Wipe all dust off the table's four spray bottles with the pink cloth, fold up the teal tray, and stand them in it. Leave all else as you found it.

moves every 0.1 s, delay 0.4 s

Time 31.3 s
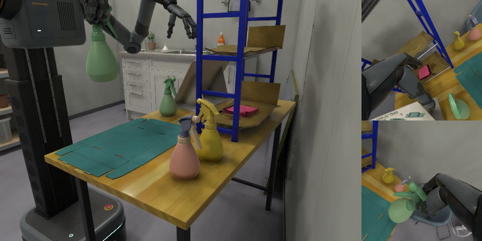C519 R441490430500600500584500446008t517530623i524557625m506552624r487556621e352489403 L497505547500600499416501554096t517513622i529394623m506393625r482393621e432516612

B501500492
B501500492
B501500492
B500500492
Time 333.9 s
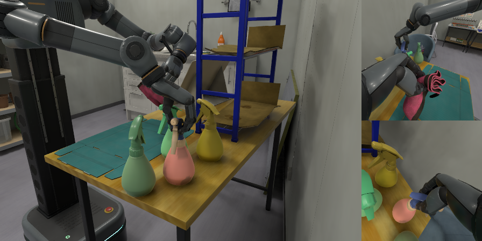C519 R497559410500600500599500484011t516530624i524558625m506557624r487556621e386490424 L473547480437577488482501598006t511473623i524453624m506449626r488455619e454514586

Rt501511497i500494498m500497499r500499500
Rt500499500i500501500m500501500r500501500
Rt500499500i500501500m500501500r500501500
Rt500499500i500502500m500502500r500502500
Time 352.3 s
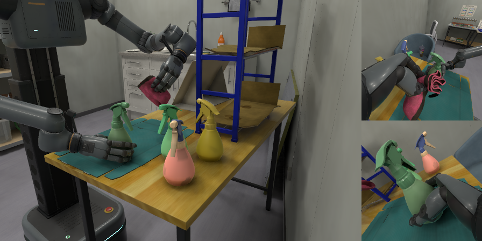C519 R449590447564534568573500431083t517492622i528594627m506590625r483592621e321533435 L473547480437577488482500598006t511473623i523453624m506449626r488455619e454514586

R501494499 L495501501496501499500
R501483499 L487502502490502496500
R500473499504500498500 L477503504483503493500
R498468498510499495500t499534502i500487500m500476496 L468504505477504490500
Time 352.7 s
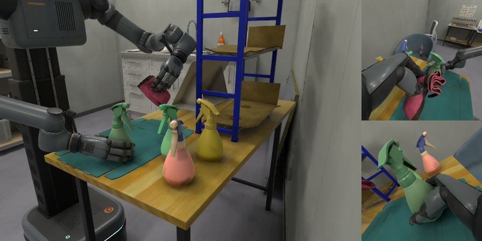C519 R449590447564534568573500431079t518495624i527587625m506593625r484590621e321533435 L473547480437577488482500598006t511473623i523453624m506449626r488455619e454514586

R499466497519498490500 L462505506472505488500
R499467496529498485500e495525540 L460505506470505487500
R498468494534498485500e503521536 L465503506470503487500
R501466495535497486500e508516529 L471499504470501488500
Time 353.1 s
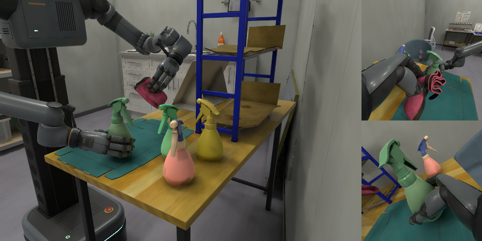C519 R449582446565531570573502431078t517495624i527588625m506593625r484590621e319529430 L467548481442578476486520597006t511473623i524452624m506449627r488455619e445520594

R504463498535496490500e509513525 L480492502470499488500
R507460502535494494500e506509517 L488486500471496489500
R509455504536493497500e505505511 L497478499471493490500
R510454505535492498500e504504510 L505473497471490491500
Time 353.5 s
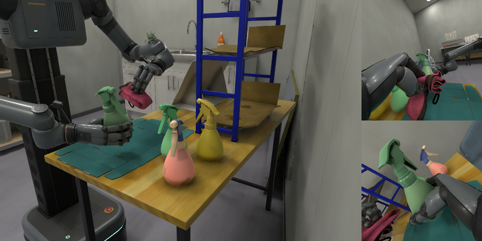C519 R448568445565493576576513436079t517495624i527588625m506593625r484590621e318536441 L453549482454573449498556583006t512473623i524452624m506449627r488455619e429527600

R510453505536492498500e503503509 L511469495472488491500
R510453506536492499500e503504509 L514468494473488492500
R509458505531493499500e503503509 L513471495476490493500
R507468504523495499500e503503509 L510478496481491495500e494506480
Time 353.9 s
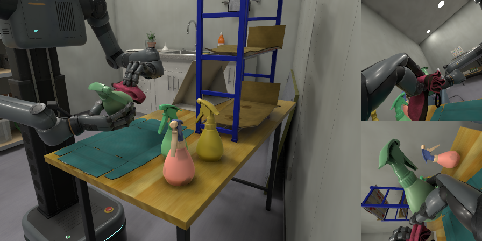C519 R451546445555445563584537460079t517495624i527588625m506593625r484590621e321540450 L448540481472547416507588547006t512472623i524452624m506449627r488455619e405537595

R504480503514496499500e502502507 L506486497488494497500e501502492
R501492502506498500500t499533502i500487500 L503495499495498499500
R500498501501500500500 L500498500
Ri500487500
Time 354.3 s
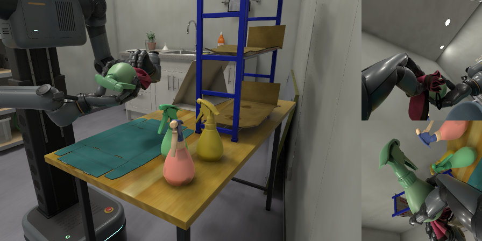C519 R454528446548421538587548488079t517495624i527588625m506593625r484590621e322541453 L454528479489518402512598516005t512472623i524451624m506449627r488455619e397542585

Ri500487500r500493500
Ri500487500r500493500
Ri500487500r500493500
Ri500487500r500493500
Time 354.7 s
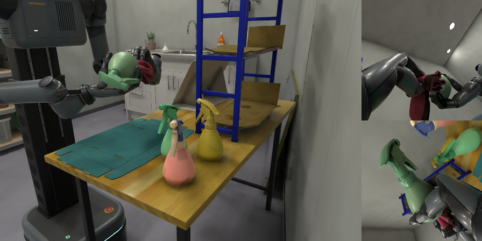C519 R455523447547417529588548497079t517495624i527588625m506593625r484590621e322542455 L456524478495507400514599506005t512472623i524451624m506448627r488455619e397542583

Ri500487500r500493500
Rt499532502i500487500r500493500
R500500500i500487500r500493500
Ri500487500r500493500
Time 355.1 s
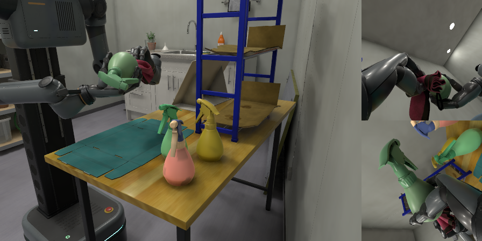C519 R455523447547417529588548497079t516495624i527588625m506593625r484590621e322542455 L456524478495507400514599506005t512472623i524451624m506448627r488455619e397542583

Ri500487500r500493500
Ri500487500r500493500
Ri500487500r500493500
Ri500487500r500493500
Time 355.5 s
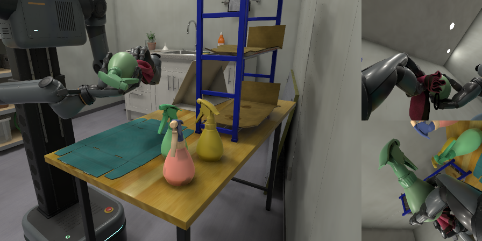C519 R455523447547417529588548497079t516495624i527587625m506593625r484590621e322542455 L456524478495507400514599506005t512472623i524451624m506448627r488455619e398542583

Ri500487500r500493500
Rt500531502i500487500r500493500
Ri500487500r500493500
Ri501487500r500493500
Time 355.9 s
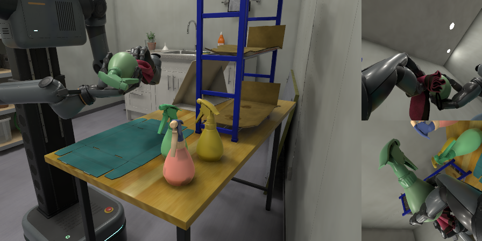C519 R455523447547417529588548497079t516495624i527587625m506593625r484590621e322542455 L456524478495507400514599506005t512472623i524451624m506448627r488455619e398542583

Ri501487500r500493500
Ri501487500r500493500 L499500494
Ri501487500r500493500 L498500482e511501497
Ri501487500r500493500 L498501474e517501496
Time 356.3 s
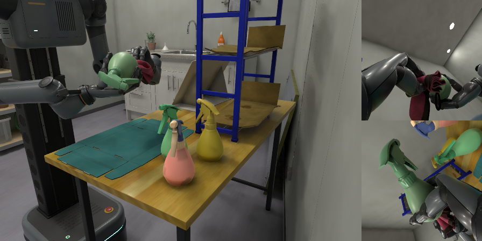C519 R455523447547417529588548497079t516495624i527587625m506593625r484590621e322542455 L456524478495507400514599506005t512472623i524451624m506448627r488455619e398542583

Ri501487500r500493500 L499502475e513502492
Ri501487500r500493500 L499501480e507502489
Rt502539501i499484499m500479497r500495500 L499501484
L498500490
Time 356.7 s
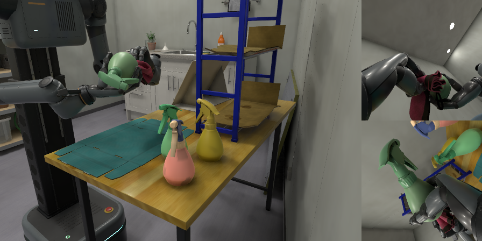C519 R455523447547417529588548497079t516495624i527587625m506593625r484590621e322542455 L455524473495507400514599506005t512472623i524451624m506448627r488455619e402543582

L499500496
hold
hold
hold
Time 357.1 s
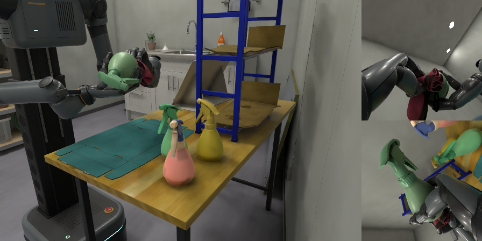C519 R455523447547417529588548497078t517496624i527587625m506593625r484590621e322542455 L455524466495507400514599506005t512472623i524451624m506448627r488455619e404543578

L499492499
L497478498
L490474499
L477487500
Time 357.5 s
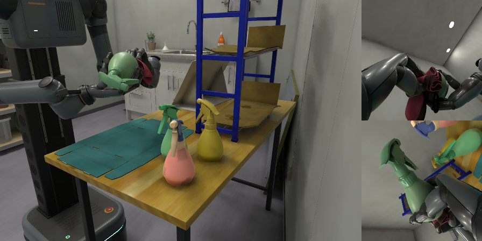C519 R455523447547417529588548497078t517497624i527588625m506594625r483591621e322542455 L455525465495507400514599506005t512472623i524451624m506448627r488455619e404543577

L472506501
L478525501
L491535501
L508538501
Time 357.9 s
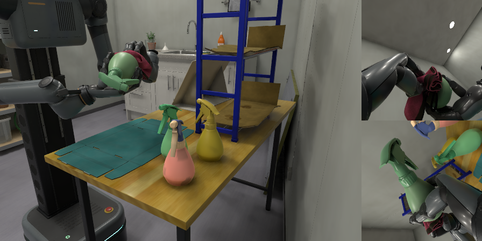C519 R455523447547417529588548497078t518497624i527588625m506594625r483591621e322542455 L453518464495507400514599506005t512472623i524451624m506448627r488455619e404543579

R501500500 L522530500
L531513498
L530493497
L521475497
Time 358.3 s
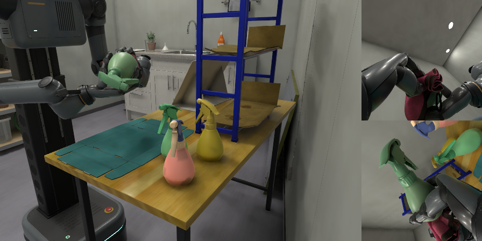C519 R455523447547417529588548497078t518497624i527588625m506594625r483591621e322542455 L444526465495507400514599506005t512472623i524451624m506448627r488455619e396543580

L508464497
L492462498
L478471499
L469487500
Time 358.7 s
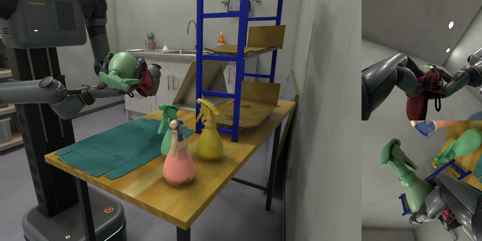C519 R455523447547417529588548497078t518497624i527588625m506594625r483591621e322542454 L457530464495507400514599506005t512472623i524451624m506448627r488455619e404544574

L470507501
L478525501
L492536501
L508539500
